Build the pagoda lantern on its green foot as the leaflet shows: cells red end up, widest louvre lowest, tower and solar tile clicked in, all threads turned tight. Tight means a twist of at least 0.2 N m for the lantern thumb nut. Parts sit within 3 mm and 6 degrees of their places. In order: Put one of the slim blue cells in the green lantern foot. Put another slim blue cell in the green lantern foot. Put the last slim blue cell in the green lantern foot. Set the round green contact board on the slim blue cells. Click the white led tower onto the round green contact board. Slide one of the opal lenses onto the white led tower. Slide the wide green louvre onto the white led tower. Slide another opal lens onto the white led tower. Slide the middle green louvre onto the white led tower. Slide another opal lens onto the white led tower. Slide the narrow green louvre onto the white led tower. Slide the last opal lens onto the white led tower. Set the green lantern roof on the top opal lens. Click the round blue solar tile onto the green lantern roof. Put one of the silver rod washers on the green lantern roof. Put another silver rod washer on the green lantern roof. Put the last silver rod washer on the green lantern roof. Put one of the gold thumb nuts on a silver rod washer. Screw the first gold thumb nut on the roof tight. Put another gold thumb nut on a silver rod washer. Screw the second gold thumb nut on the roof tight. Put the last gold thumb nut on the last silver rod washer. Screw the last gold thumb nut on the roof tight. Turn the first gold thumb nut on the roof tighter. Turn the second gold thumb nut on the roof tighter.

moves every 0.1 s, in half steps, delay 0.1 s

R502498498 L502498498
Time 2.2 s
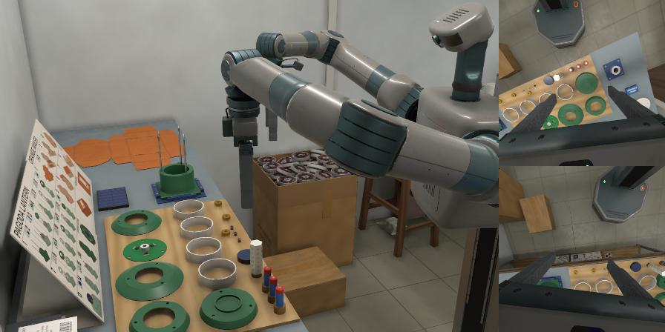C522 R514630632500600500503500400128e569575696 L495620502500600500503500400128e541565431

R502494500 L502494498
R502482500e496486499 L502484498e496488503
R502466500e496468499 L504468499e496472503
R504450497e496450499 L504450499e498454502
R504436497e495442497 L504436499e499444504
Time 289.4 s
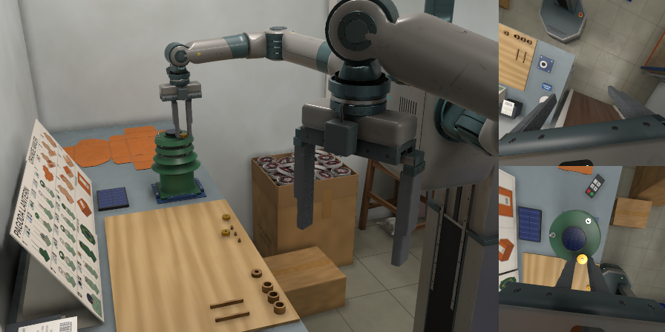C522 R443640658500600500592500539029e524569684 L528588394500600500574500433128e605552373

R505496503500364502500
R505498505500364500500
R505498505500364500500
R503498506500370500500e498498498
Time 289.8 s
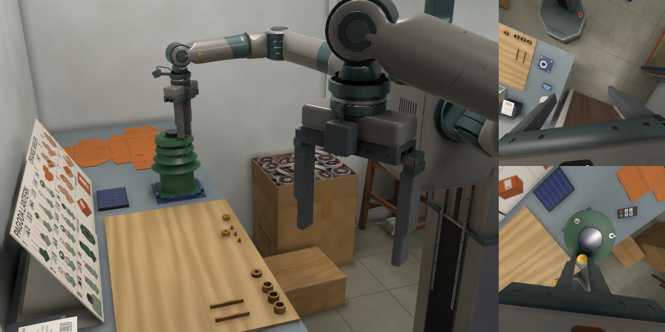C522 R443640659500600500540500592029e525569685 L528588394500600500574500433128e605552373

R503498504498406500500
R502498502498452500472
R502498500500520500500
R503498495500576500500
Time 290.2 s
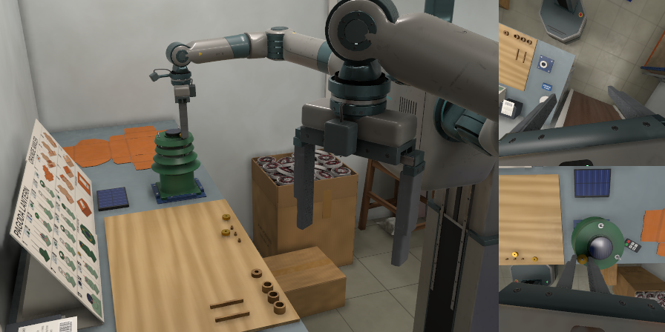C522 R443640660500600500484500599024e525569685 L528588394500600500574500433128e605552373

R503498495500614500500
R501498494500630500500
R501498494500634500500e493494495
R499498494500636500500
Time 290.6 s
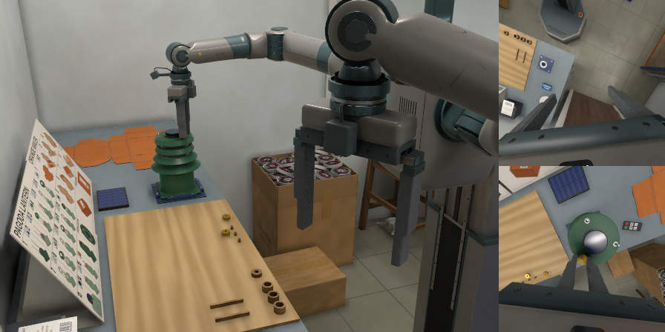C522 R443640659500600500541500591024e525569685 L528588394500600500574500433128e605552373

R499498496500636500500
R497498496500636500500
R497498496500636500500
R498498498500630500500
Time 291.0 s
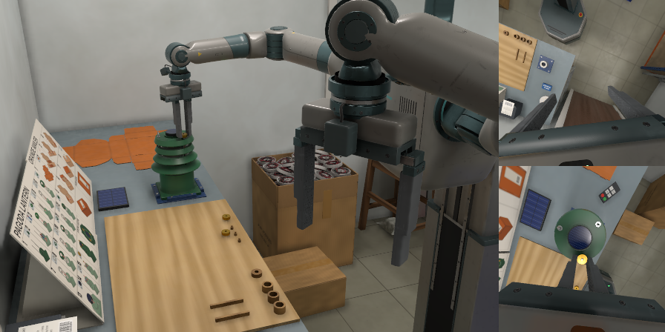C522 R443640659500600500592500538024e524569684 L528588394500600500574500433128e605552373

R498498498500594500500
R500498498500554500500
hold
hold
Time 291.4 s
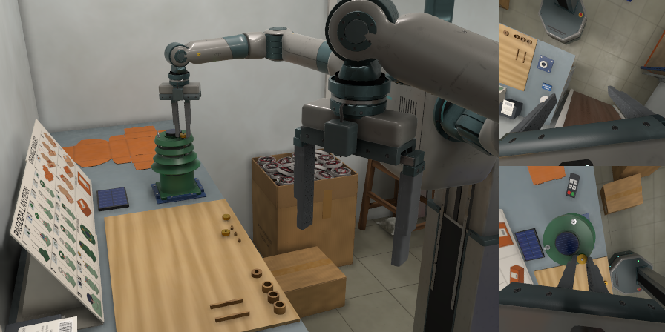C522 R442640658500600500599500489024e524569684 L528588394500600500574500433128e605552373

hold
hold
R504498499500458500510e495494497
R506498499500416500505
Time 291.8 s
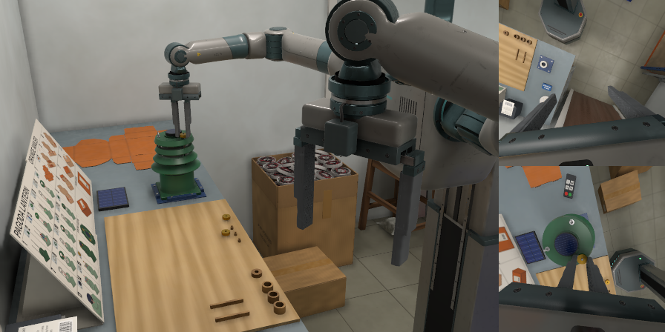C522 R442640658500600500599500488024e524569684 L528588394500600500574500433128e605552373

R508498501500382500500
R509498503500370500500
R509498505500366500500
R507498505500364500500e498498498
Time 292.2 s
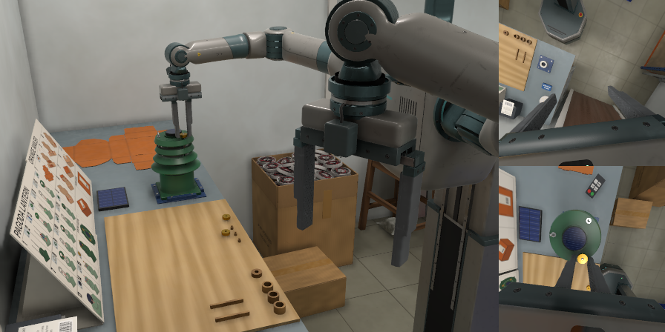C522 R443640658500600500592500539029e524569684 L528588394500600500574500433128e605552373

R505496505500364500500
R505498503500364500500
R503496504500364500500
R503498506500370500500
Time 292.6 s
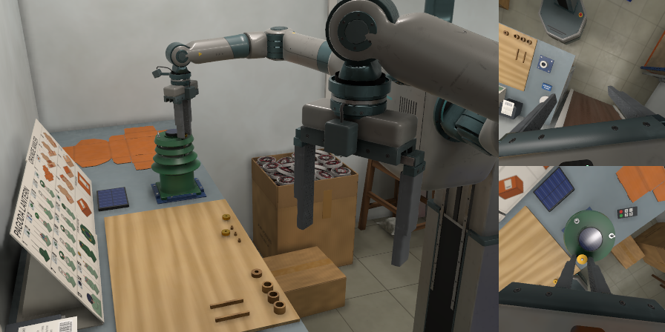C522 R443640659500600500540500592029e525569685 L528588394500600500574500433128e605552373

R503498504500406500500
R502498502500454500472
R504498499500520500500e495494497
R503498495500576500500
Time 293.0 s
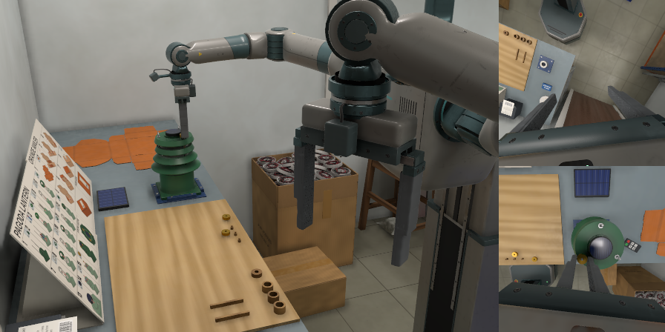C522 R443640660500600500484500599024e525570685 L528588394500600500574500433128e605552373

R503498495500612500500
R501498494500630500500
R501498494500634500500
R499498494500636500500e491496493
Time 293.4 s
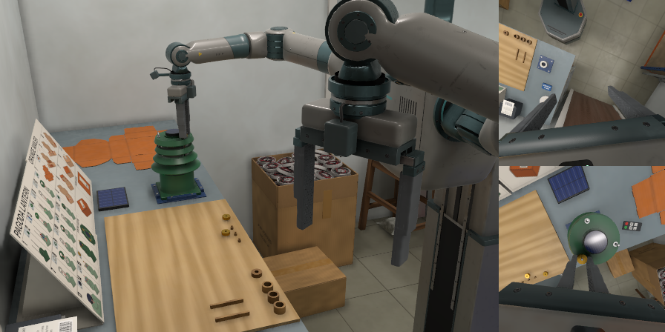C522 R443640659500600500541500591024e525569685 L528588394500600500574500433128e605552373

R499498496500636500500
R497498496500636500500
R497498496500636500500
R498498498500630500500
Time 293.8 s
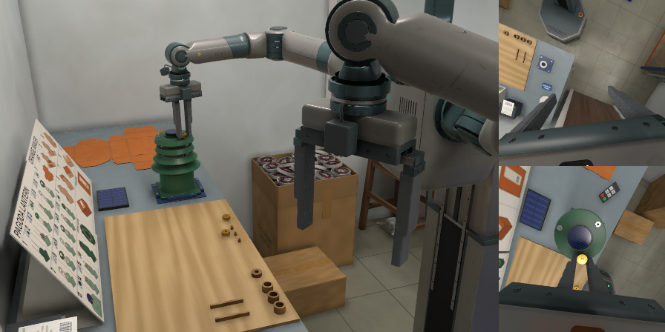C522 R443640659500600500592500538024e524569684 L528588394500600500574500433128e605552373

R498498498500594500500
R500498500500548500510
R504498499500480500504e495494497
R506498499500424500500
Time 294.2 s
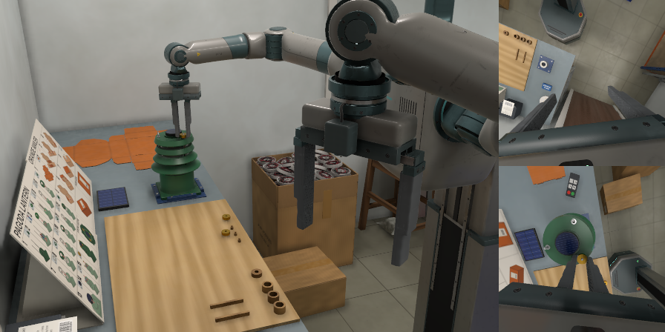C522 R442640658500600500600500491032e524569684 L528588394500600500574500433128e605552373

R508498501500386500500
R509498503500370500500
R507498503500366500500
R507498503500364500500e498498498
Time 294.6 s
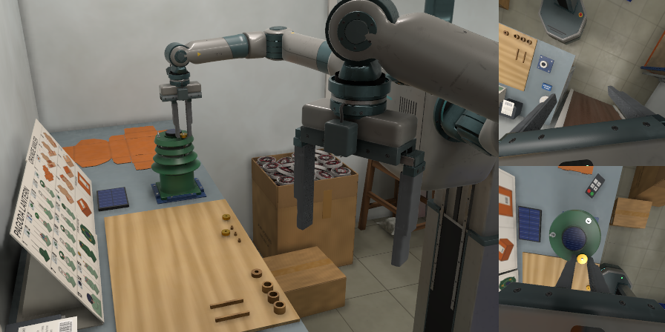C522 R443640658500600500592500540028e524569684 L528588394500600500574500433128e605552373

R505498503500364502500
R505496505498364502500
R505498505498364500500
R503498506500370500500
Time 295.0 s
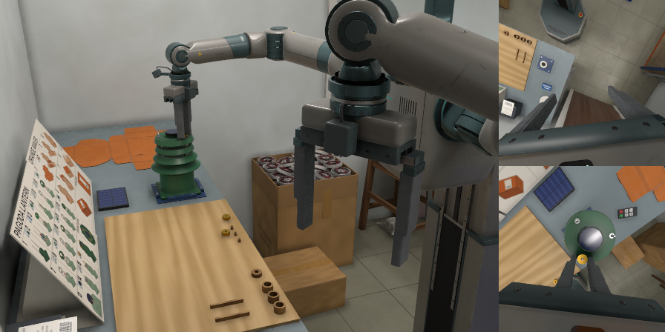C522 R443640659500600500531500595028e525569685 L528588394500600500574500433128e605552373

R503498504500406500500
R502498502500454500472
R502498500500520500500
R503498495500576500500e493492495
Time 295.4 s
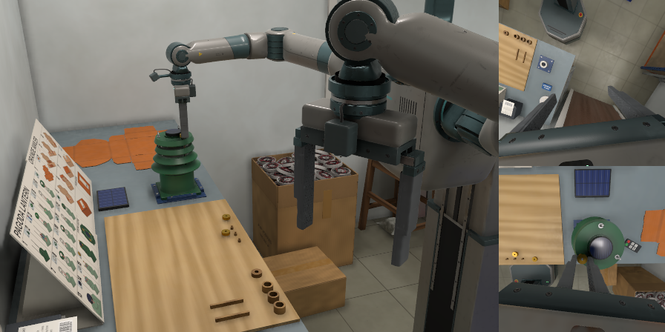C522 R443640660500600500484500599023e525570685 L528588394500600500574500433128e605552373

R501498496500614500500
R501498494500630500500
R499498494500634500500
R499498494500636500500
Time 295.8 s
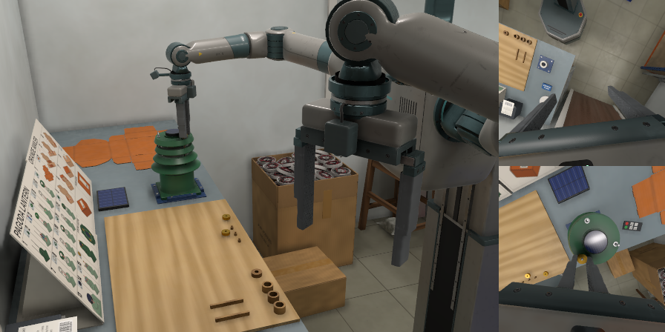C522 R443640659500600500541500591023e525569685 L528588394500600500574500433128e605552373

R497498496500636500500
R497498496500636500500e491492493
R498498498502636500500
R498498498502630500500
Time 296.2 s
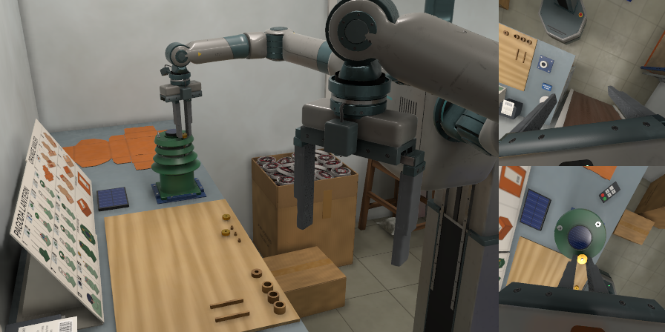C522 R443640659500600499588500547023e524569684 L528588394500600500574500433128e605552373

R498498498500594500500
R500498500500554500500
hold
hold
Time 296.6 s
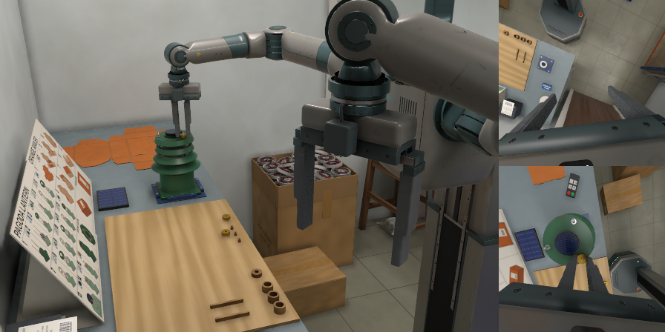C522 R442640658500600500599500490023e524568684 L528588394500600500574500433128e605552373

hold
hold
R504498499500458500510
R506498499500416500505
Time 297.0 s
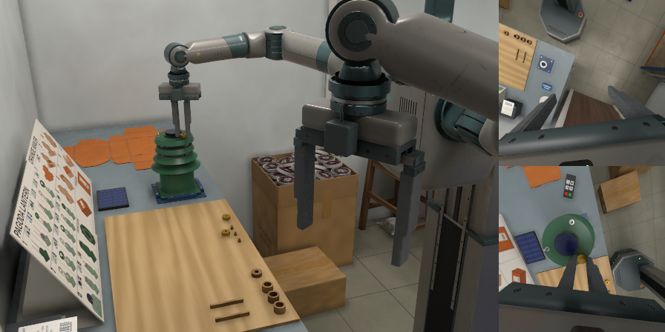C522 R442640658500600500599500489023e524568684 L528588394500600500574500433128e605552373

R508498501500382500500
R508498501500370500500
R507498503500366500500e500500500
R507498503500364500500
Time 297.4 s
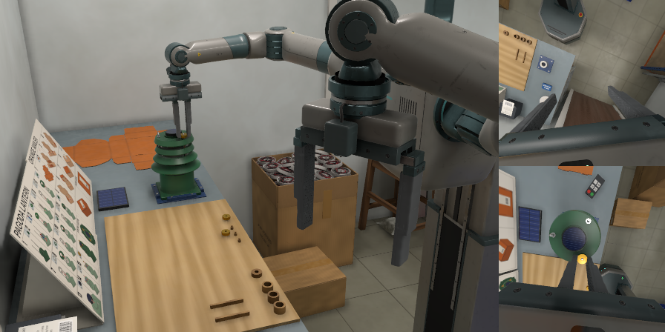C522 R443640658500600500588500548028e524569684 L528588394500600500574500433128e605552373

R505496505498364500500
R505498505498364500500
R505498505500364500500
R503498506500370500500e500496498
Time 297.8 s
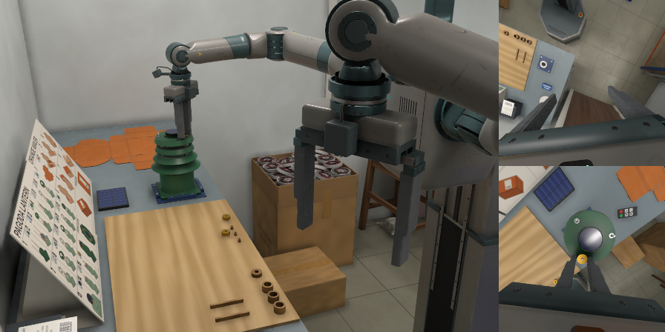C522 R443640659500600500531500595028e525570685 L528588394500600500574500433128e605552373

R503498504500406500500
R502498502500452500472
R502498498500520500500
R503498495500576500500
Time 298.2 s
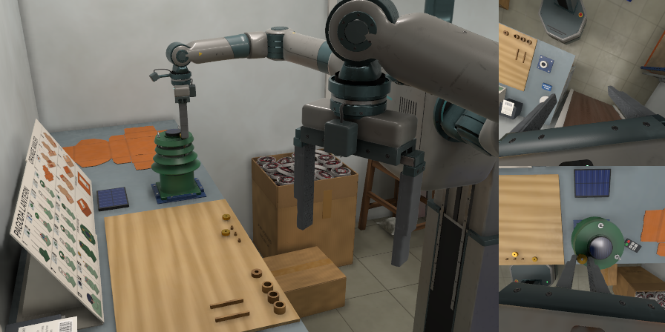C522 R443640660500600500484500599024e525569685 L528588394500600500574500433128e605552373

R503498495500614500500
R501498494500630500500
R501498494500634500500
R499498494500636500500e491492493
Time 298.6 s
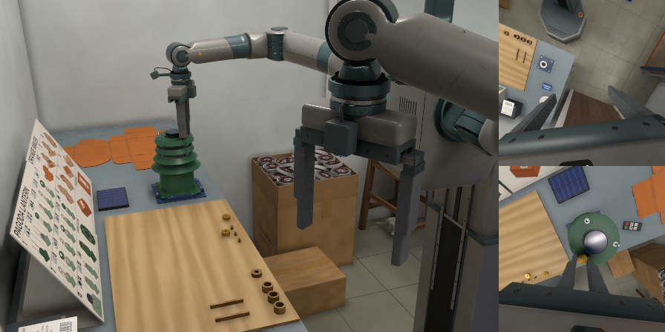C522 R443640659500600500541500591024e525569685 L528588394500600500574500433128e605552373

R499498496500636500500
R497498496500636500500
R497498496500636500500
R498498498500630500500
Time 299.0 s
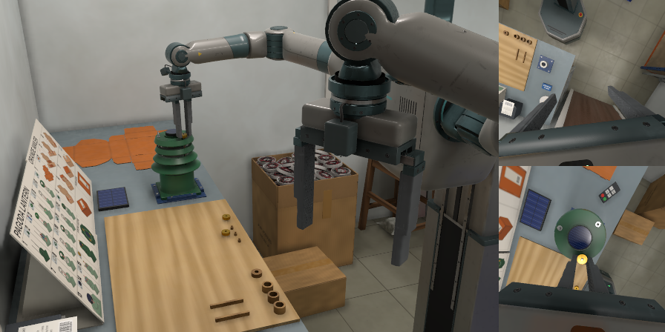C522 R443640659500600500592500538024e524569684 L528588394500600500574500433128e605552373

R498498498500594500500
R500498500500548500510
R504498499500480500504
R506498499500424500500
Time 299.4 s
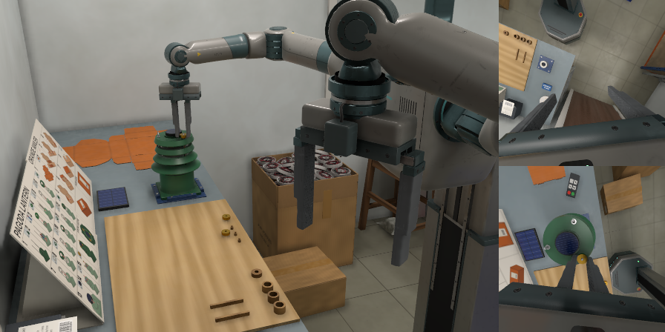C522 R442640658500600500600500491034e524569684 L528588394500600500574500433128e605552373

R508498501500386500500e498496498
R507498503500370500500e498494498
R507496503500366500500
R507498503500364500500
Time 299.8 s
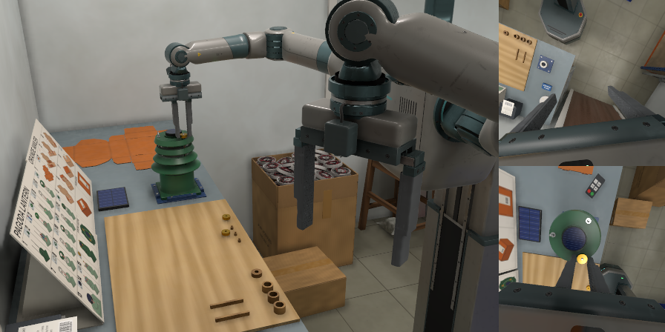C522 R443640658500600500592500540028e524569684 L528588394500600500574500433128e605552373

R507498503500364500500
R505498505500364500500
R505498505500364500500
R503498506500370500500
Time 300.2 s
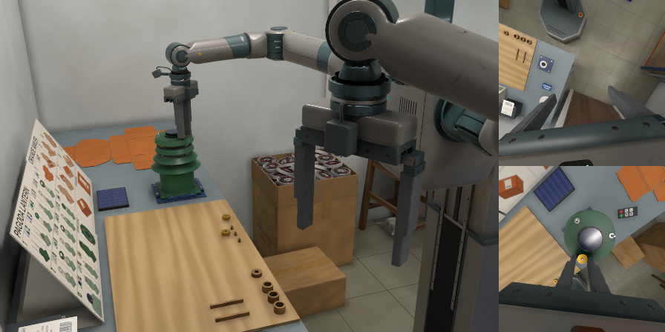C522 R443640659500600500531500595028e525569685 L528588394500600500574500433128e605552373

R503498504500406500500
R502498502500454500472e500494498
R502498500500520500500
R502498498500576500500
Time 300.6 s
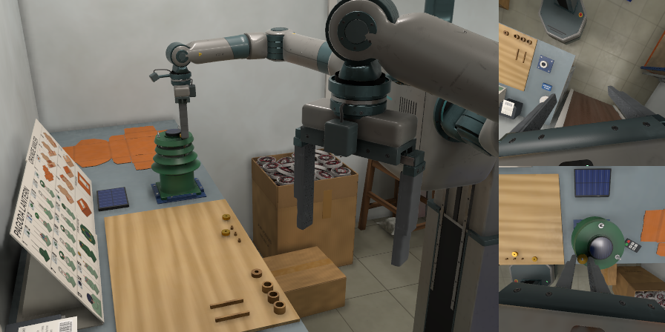C522 R443640660500600500484500599024e525570685 L528588394500600500574500433128e605552373

R501498496500614500500
R501498494500630500500
R499498494500634502500
R499498494500636502500e493492495
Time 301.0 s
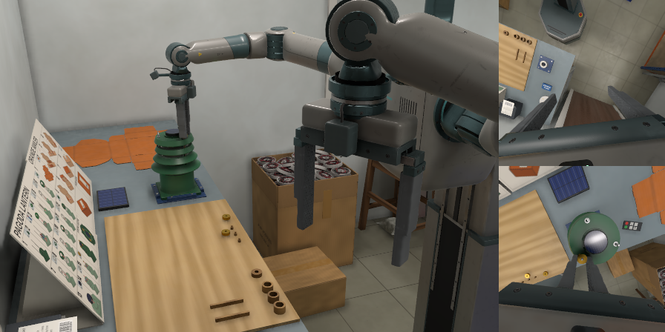C522 R443640659500600500541500591023e525569685 L528588394500600500574500433128e605552373

R497496496500636502500
R497496496500636500500
R498496498500636500500
R498496498500630500500
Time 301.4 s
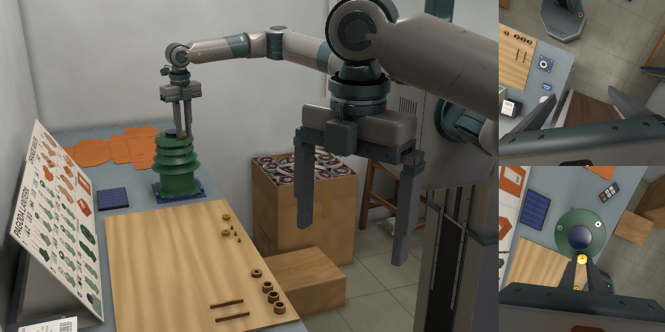C522 R443640659500600500588500547023e524568684 L528588394500600500574500433128e605552373

R498496498500594500500
R500496500500554500500
hold
hold
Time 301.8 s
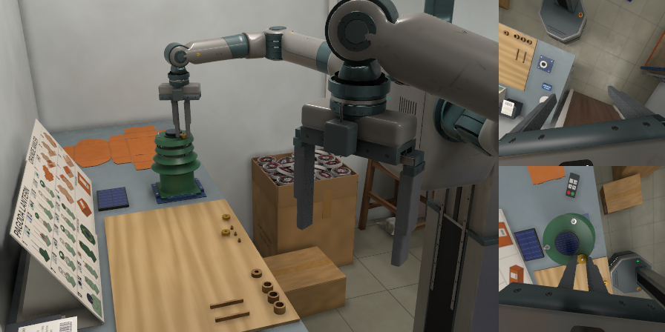C522 R442640658500600500599500490023e524569684 L528588394500600500574500433128e605552373

hold
hold
R504496499500458500510
R506496499500416500506
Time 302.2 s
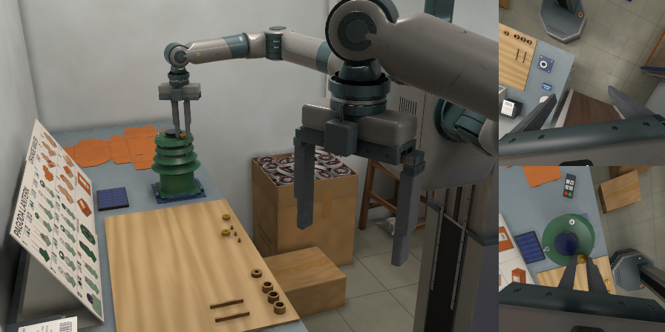C522 R442640658500600500599500489023e524569684 L528588394500600500574500433128e605552373

R508496501500382500500e498496498
R509500503500370500500
R507498503500366500500
R507498503500364500500
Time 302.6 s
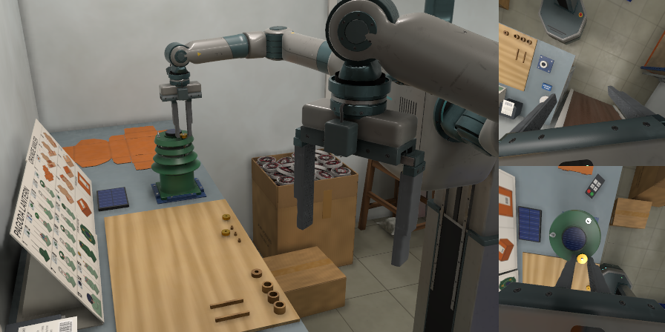C522 R443640659500600500588500548029e524569684 L528588394500600500574500433128e605552373

R507498503500364500500
R505498505498364500500
R505498505498364500500e500500500
R503498506498370500500
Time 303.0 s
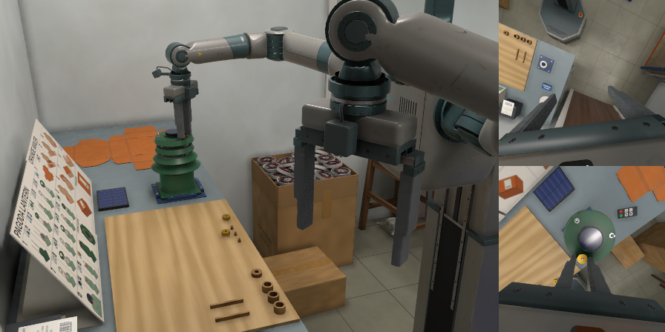C522 R443640659500600500540500592029e525569685 L528588394500600500574500433128e605552373

R503498504500406500500
R502498502500454500472
R502498500500520500500
R501496496500576502500
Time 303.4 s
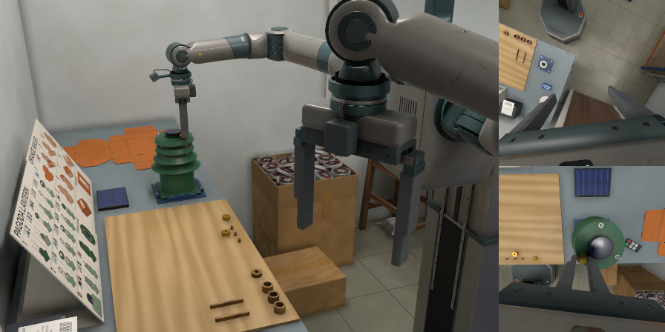C522 R444640660500600500484500599024e525569685 L528588394500600500574500433128e605552373

R501496494500612502500e495496497
R501496494500630500500
R499496494500634500500
R499496496500636500500
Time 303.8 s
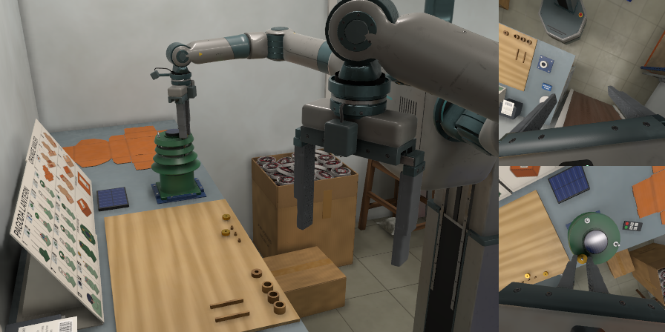C522 R443640659500600500541500591024e525569685 L528588394500600500574500433128e605552373

R497496496500636500500
R497496496502636500500e491496493
R496496499502636500500
R496496499502630500500
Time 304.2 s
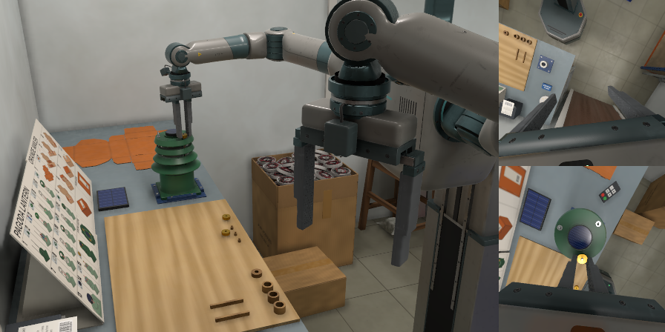C522 R443640658500600499588500547024e524569684 L528588394500600500574500433128e605552373

R498496500500596500500
R500496500500548500510
R504496499500480502505e498496498
R506498499500424500500
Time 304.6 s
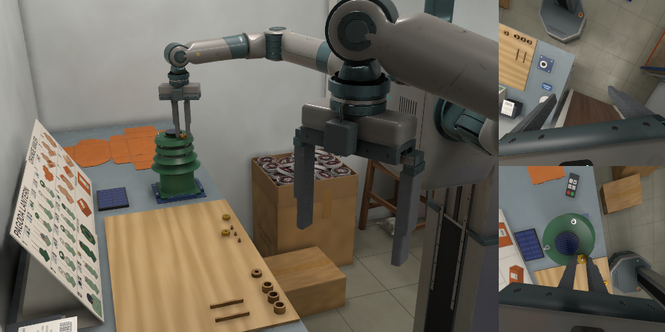C522 R442640658500600500600500491034e524569684 L528588394500600500574500433128e605552373

R508498501500386500500
R509498503500370500500
R509498503500366500500
R507500503500364500500e502496500
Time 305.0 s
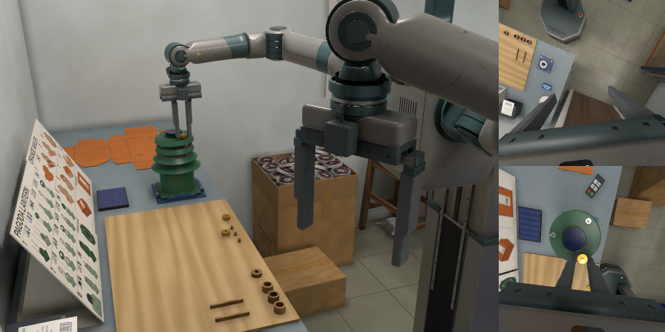C522 R443640659500600500588500548028e524569684 L528588394500600500574500433128e605552373

R505498503500364500500
R505498505498364500500
R505498505498364500500
R503498506500370500500
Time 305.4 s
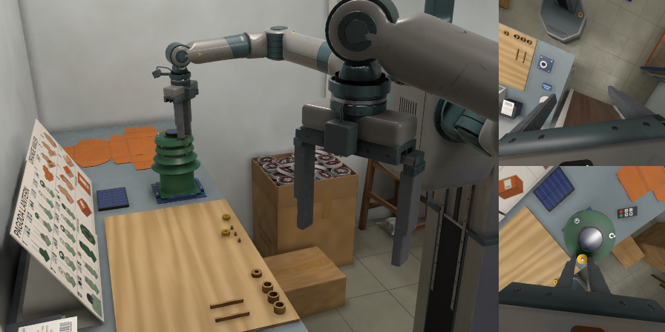C522 R443640659500600500531500595028e525569685 L528588394500600500574500433128e605552373

R503498504500406500500
R502498502500452500472
R502498500500520500500
R501498496500576500500
